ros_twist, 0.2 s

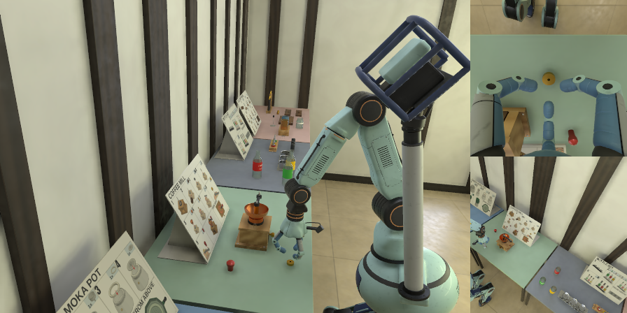R 278 131 49, 0 0 -100, 32 95 -1, 39, tips 0 -28 132, 24 14 133, -24 14 133. Base. Camera 74 1262 855, 33 -87 -36, -93 -37 3

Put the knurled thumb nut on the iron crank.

twist: {linear: {x: -0.004, y: 0.004, z: -0.050}, angular: {x: 0.00, y: 0.01, z: 0.46}}
gripper: {position: 0.039}
thumb: {thumb_x: 0.000, thumb_y: 0.000, thumb_z: 0.000}
index: {index_x: 0.000, index_y: 0.000, index_z: 0.000}
middle: {middle_x: 0.000, middle_y: 0.000, middle_z: 0.000}
cmd_vel: {linear: {x: 0.000, y: 0.000}, angular: {z: 0.00}}
